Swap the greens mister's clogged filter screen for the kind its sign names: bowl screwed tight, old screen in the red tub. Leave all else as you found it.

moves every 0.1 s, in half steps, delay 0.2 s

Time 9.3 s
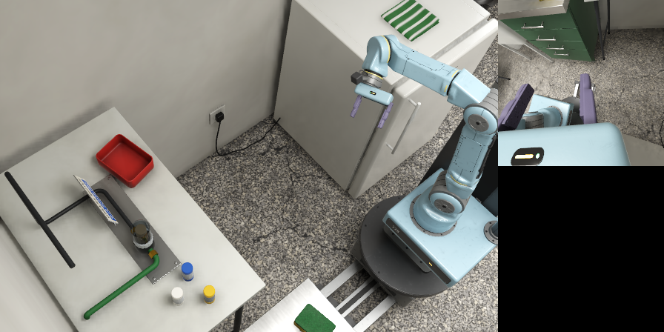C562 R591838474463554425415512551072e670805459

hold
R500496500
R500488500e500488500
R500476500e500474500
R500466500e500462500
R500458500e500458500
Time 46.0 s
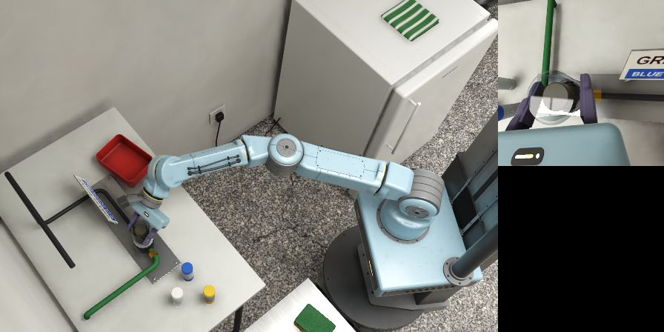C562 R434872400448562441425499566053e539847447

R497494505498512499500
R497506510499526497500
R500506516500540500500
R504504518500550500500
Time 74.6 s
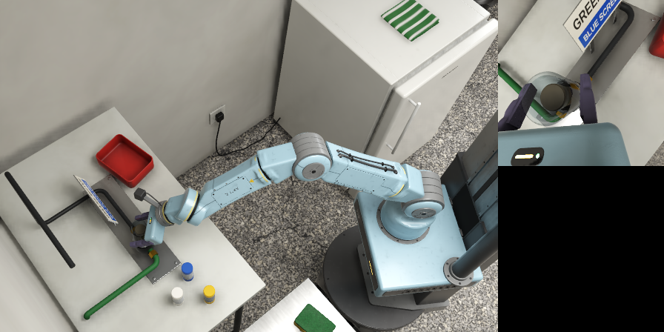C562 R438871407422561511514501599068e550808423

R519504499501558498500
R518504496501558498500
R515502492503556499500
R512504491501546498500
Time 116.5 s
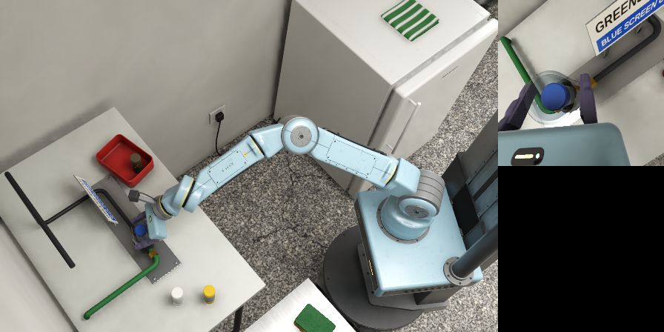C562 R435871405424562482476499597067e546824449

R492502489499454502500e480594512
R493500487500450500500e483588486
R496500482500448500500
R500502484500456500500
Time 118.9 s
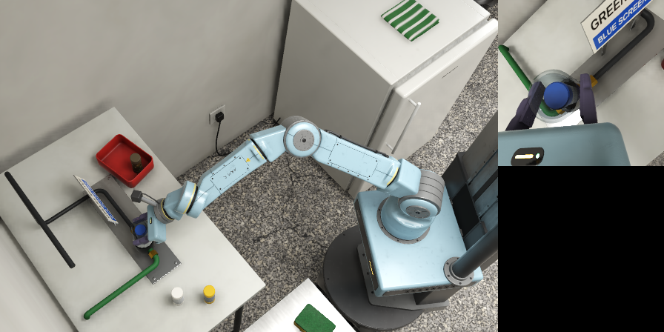C562 R437871405421561496494500600053e546821445

R511502504503558499500
R512502502503558499500
R512502502503556499500
R513502500503558499500
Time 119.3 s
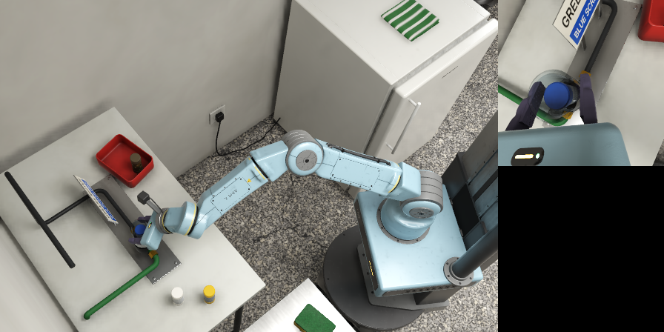C562 R440871406426562527535500594053e546816431

R513502498503558499500
R513502498503558499500
R511500497503548499500
R506500497504538500500
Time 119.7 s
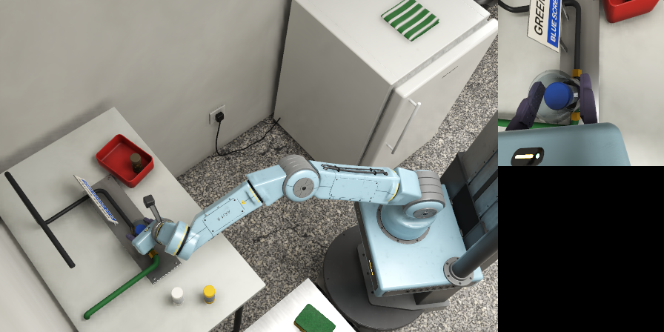C562 R443871407444563555570500572053e544822415

R504502497504522500500
R501502498504510500500
hold
hold
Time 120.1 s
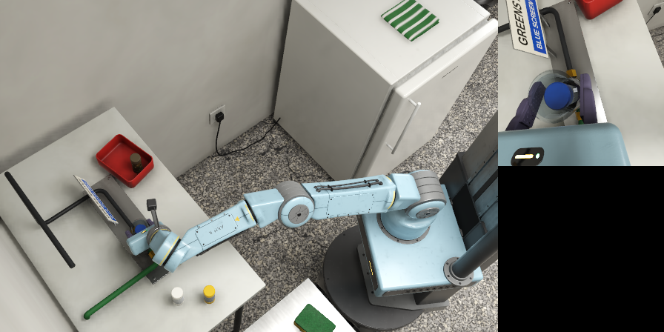C562 R445871406458563566584500554053e542835403

R499500502503500499514
R499500502503498499500
R498500504503488499500
R494500506502476501500
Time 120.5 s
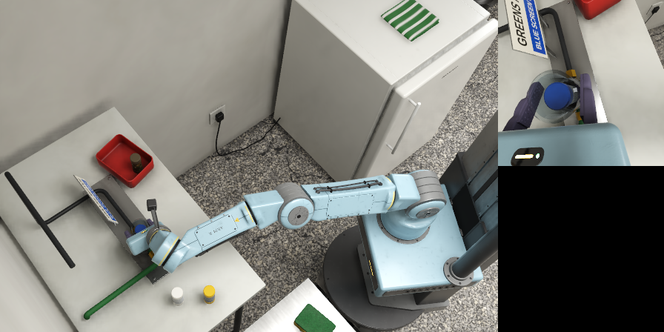C562 R445871406459563566585500553061e541836402

R491500509502462501500
R490500510500450500500e516430579
R487498507500444500500e516442584
R484498505500444500500
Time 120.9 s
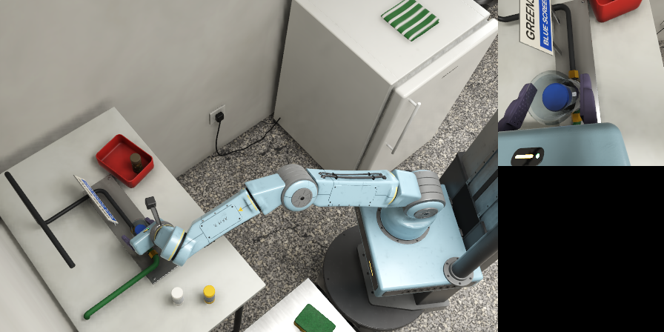C562 R444872407445561557571499570067e543826410

R482500499498444499500
R482500499498444499500
R481500497497444501500
R482500495497444501500
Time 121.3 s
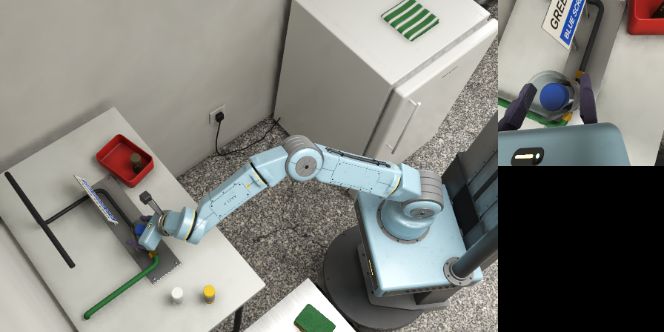C562 R440872408427562529536498593067e546816427

R482500495500446500500
R485500494500448500500e496540571
R487500491498452499500e492560573
R488502493498454499500e489576567
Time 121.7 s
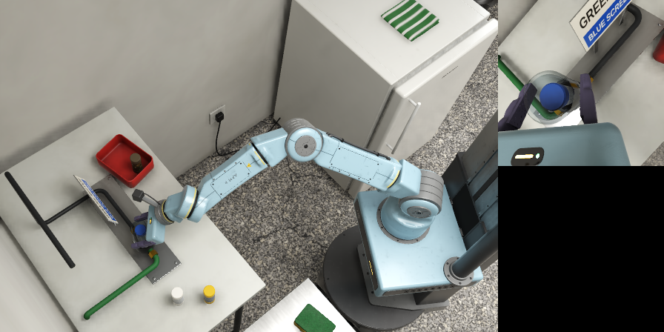C562 R437871406422562498496498600067e547817441

R487500491499456502500e487584552
R489500492499456502500e486592538
R491500491500456500500e483592518
R492502489500452500500e484590496
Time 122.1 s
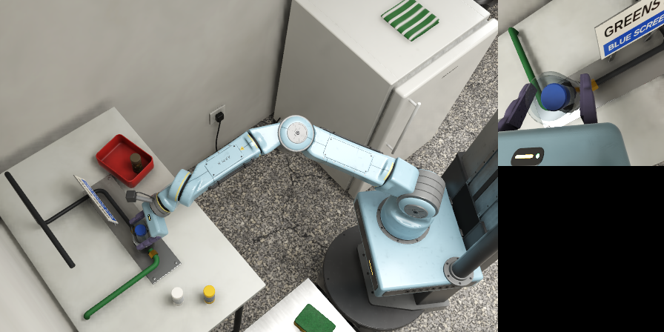C562 R435871404426562472464499593067e545832454

R496502482500448500500e479574468
R499502481500452500500
R501500482499462502460
R502500488499478502460
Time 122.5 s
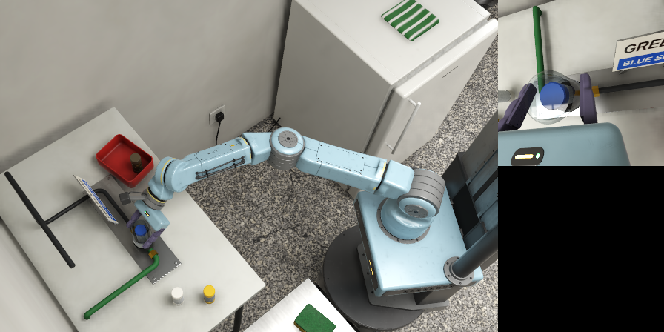C562 R433871401441562448433499574067e541850454

R503500495500490500460
R503500499500504500460
R503500504500520500490
R502500508501534498490
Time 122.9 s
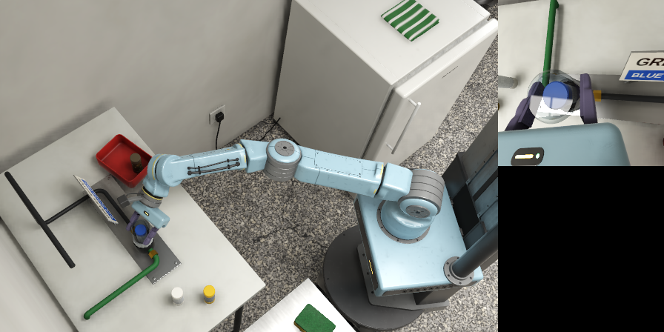C562 R434872400448561441424499565054e539853447

R503500511503544499490
R505500512502548501500
R506500510503548499500
R507502508503544499500e514412487
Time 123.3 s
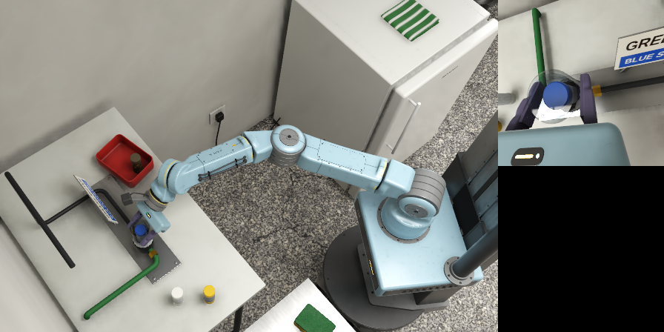C562 R434872402433561458447499585053e542846457

R508502507503544499500e514398462
R507502508504546497500e512408445
R508502507502546496500e506432442
R510502507504550497500e503452440
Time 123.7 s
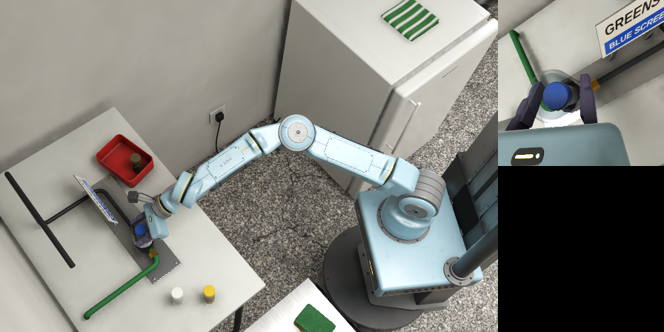C562 R436872404423561482477500597053e545827451

R510500507504552497500
R512500507504554497500
R513500505503556499500
R513500505504558497500
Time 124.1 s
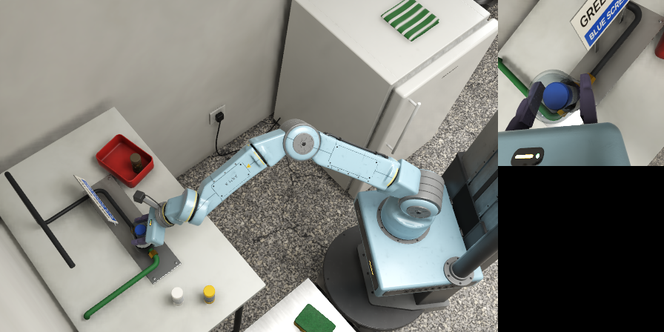C562 R438872406422561511514500599053e546819439

R512500502504558497500
R513500500504558497500
R513500500504556497500
R513500498504556497500
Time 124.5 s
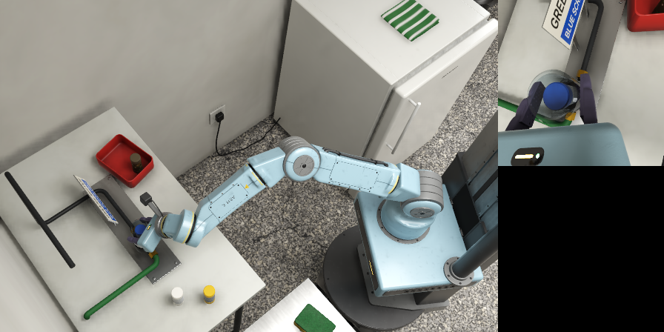C562 R441872407431562538549500587053e545819428

R513498498504554497500
R509498496504544497500
R506498497504532497500
hold
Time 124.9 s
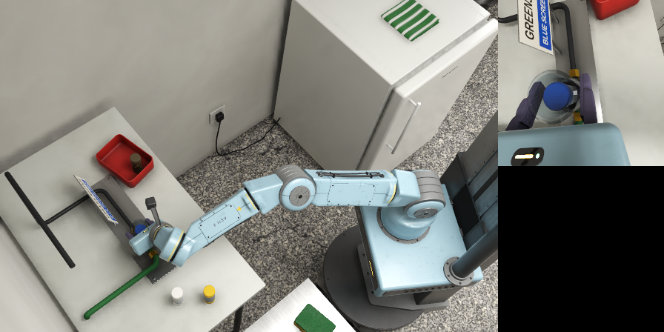C562 R444872406454562563581500559053e541832408

hold
R500498500504502497500
hold
hold
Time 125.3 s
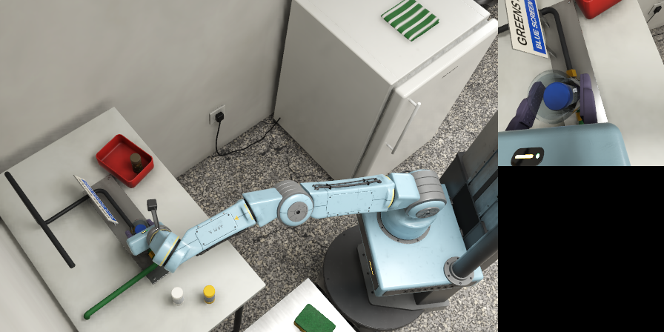C562 R445872406458562566584501554053e541836404

R500498500504500497514
R499498502504498497500
R498498504504488497500
R495498504503476499500
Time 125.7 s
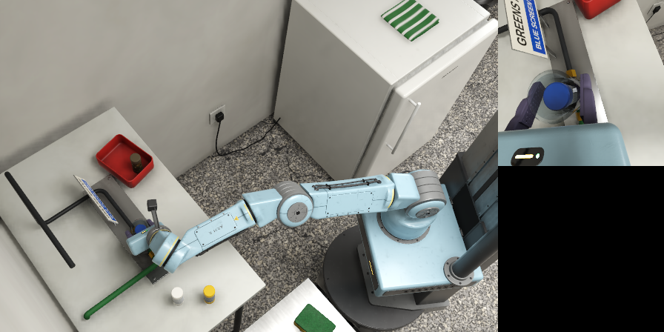C562 R445872406458562566585500553058e541836404

R491498509501462498500e510440569
R491500509501450498500e515438586
R486500508500444500500
R483500502498442499500
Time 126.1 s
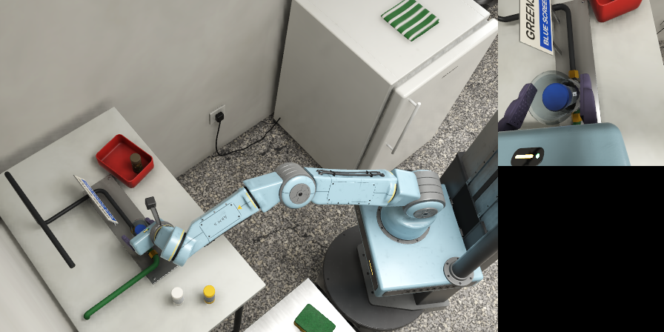C562 R443872407445562557571499570067e542827413

R482500499498444499500
R482500499498444499500
R484500496498442499500
R484500496500442500500
